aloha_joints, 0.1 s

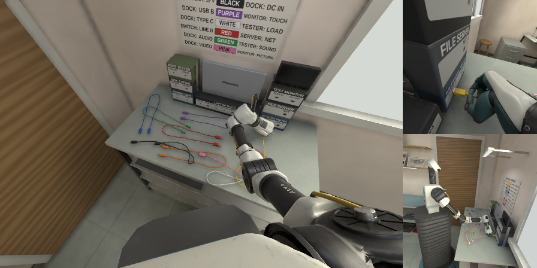R joints 33 9 46 -39 -84 138, 518 -467 824, 34 -32 -89, -62 -78 4, 0, tips 18 41 105, 20 50 107, 6 44 64, -10 41 57, -21 40 52. Torso joints 396. Base. Head -13 52. Camera 68 -19 1491, 59 -13 -80, -22 -98 0
[0.577, 0.162, 0.807, -0.686, -1.462, 2.417, 0.00, 0.018, 0.041, 0.105, 0.020, 0.050, 0.107, 0.006, 0.044, 0.064, -0.010, 0.041, 0.057, -0.021, 0.040, 0.052, 0.396, 0.000, 0.000, 0.000, -0.222, 0.915]

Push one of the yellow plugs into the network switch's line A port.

[0.622, 0.171, 0.738, -0.687, -1.431, 2.425, 0.00, 0.019, 0.053, 0.098, 0.023, 0.037, 0.098, 0.006, 0.045, 0.064, -0.011, 0.043, 0.057, -0.021, 0.041, 0.051, 0.396, 0.000, 0.000, 0.000, -0.223, 0.914]
